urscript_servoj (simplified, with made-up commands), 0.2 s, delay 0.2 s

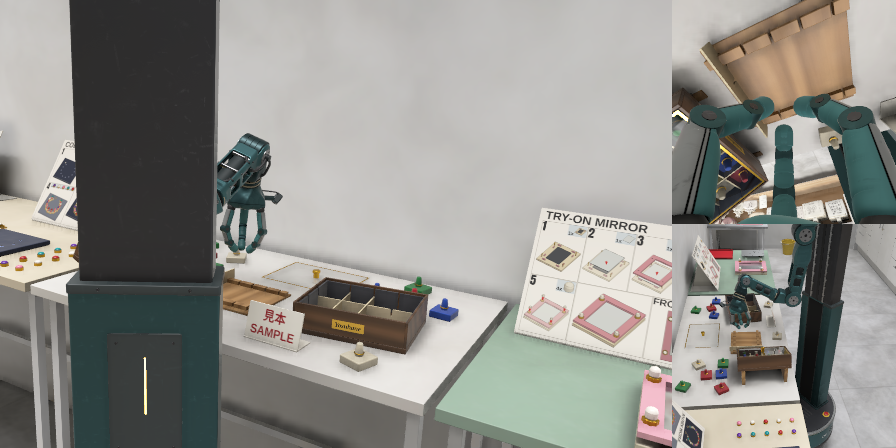R joints 34 0 119 22 -93 150, 354 -138 124, -12 6 -99, -99 -6 12, 23, tips 0 -20 152, 17 10 153, -17 10 152. Torso joints 823. Base. Camera -1128 -170 538, 97 -13 -23, -12 -99 6
servoj([0.5939, -0.0039, 2.0776, 0.3877, -1.6229, 2.6250])
rq_move(216)
set_thumb([0.000, -0.020, 0.152])
set_index([0.017, 0.010, 0.153])
set_middle([-0.017, 0.010, 0.152])
set_torso([0.823])
set_base([0.000, 0.000, 0.0000])

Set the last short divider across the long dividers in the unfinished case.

servoj([0.5511, -0.0312, 2.0375, 0.3604, -1.5405, 2.6502])
set_index([0.016, 0.010, 0.153])
set_base([0.000, 0.000, -0.0003])
